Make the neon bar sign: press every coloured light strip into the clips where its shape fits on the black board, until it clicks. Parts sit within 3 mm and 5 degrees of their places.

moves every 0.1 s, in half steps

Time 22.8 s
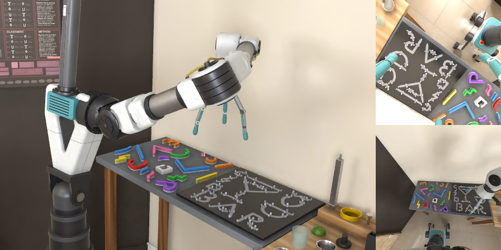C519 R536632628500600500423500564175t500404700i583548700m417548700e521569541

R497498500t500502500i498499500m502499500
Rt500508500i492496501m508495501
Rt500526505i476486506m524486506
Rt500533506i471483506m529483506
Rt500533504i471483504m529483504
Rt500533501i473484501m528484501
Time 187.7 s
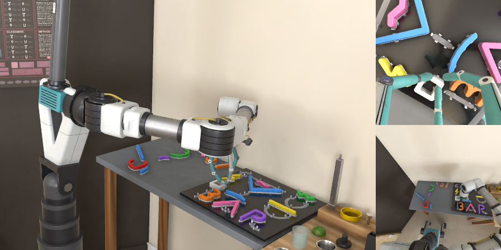C519 R543693660502600503427504431031t500477699i518510698m482510699e526616568

R374494619498520501500i507504502
R374496619500520503500m499501501
R374498619500520503500
R374498619501520502500e520504634
R374498619501520502500e512502642
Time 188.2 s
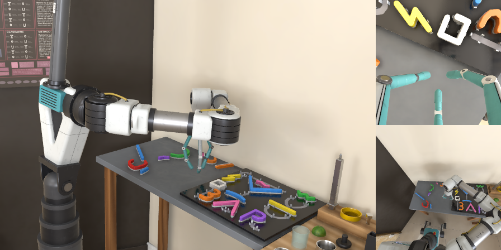C519 R517692685502600502418503442037t500475699i522512699m478512700e533617594

R374498619501520502500e502502649
R374498619500520503500e493504653
R372498617500520503500
R372498617500522503500
R372498617500520500500
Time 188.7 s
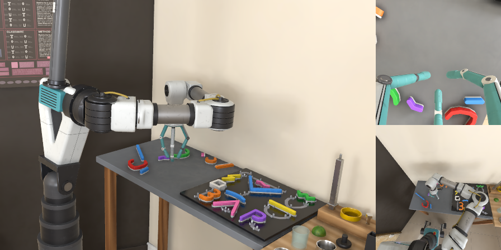C519 R492692710501600501411501455037t500475699i522512699m479512700e531617627

R374498619500520500500
R374498619500520500500
R374500619501520502500
R374506616501520502500
R384514606501518502500
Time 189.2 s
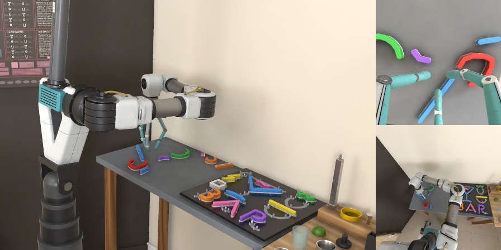C519 R466693735500600500405500469037t500475699i522512699m479512700e518619659

R402524590501516502500
R430528563
R458526538502506499500
R480518517
R492510506
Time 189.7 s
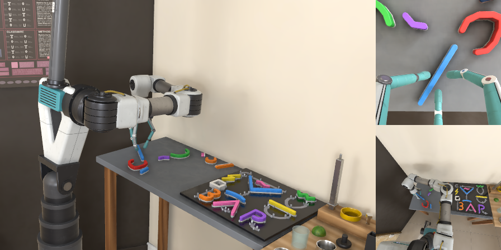C519 R455698746500600500403500475037t500475699i522512699m479512700e506622673

hold
hold
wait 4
R499500498
hold
hold
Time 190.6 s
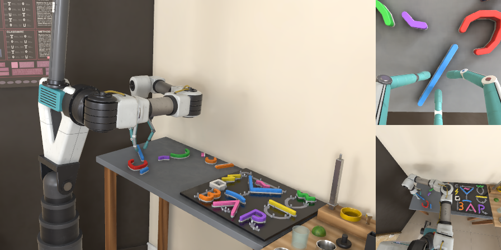C519 R455699746500600500403500474037t500475699i522512699m479512700e506622673

hold
R497514502500502500500t500502500i498499500m503498499
R498528504t500504500i496498500m505497499
R498532504t500504500i496498500
R498524501t500504500i496498500m504498500
R498512501t500504500i496498500m504498500
